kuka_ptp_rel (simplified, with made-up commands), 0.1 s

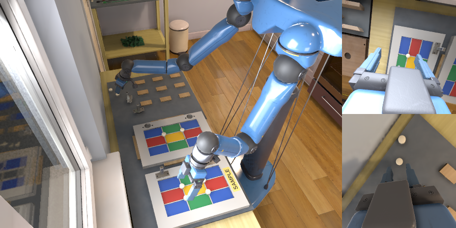R joints 16 37 56 -11 -70 26, 698 -428 71, 32 -27 -91, -64 -77 0, 38. L joints 22 18 118 1 -113 -22, 528 398 228, 37 14 -92, 3 -99 -14, 94. Torso joints 720. Base. Camera 701 870 1152, -17 -67 -72, -96 26 -1

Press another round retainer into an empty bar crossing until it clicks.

R: PTP_REL {A1 -0.01, A2 0.07, A3 -0.16, A4 -0.01, A5 0.07, A6 0.02}
L: PTP_REL {A1 -0.02, A2 0.03, A3 -0.08, A4 -0.02, A5 0.03, A6 0.01}
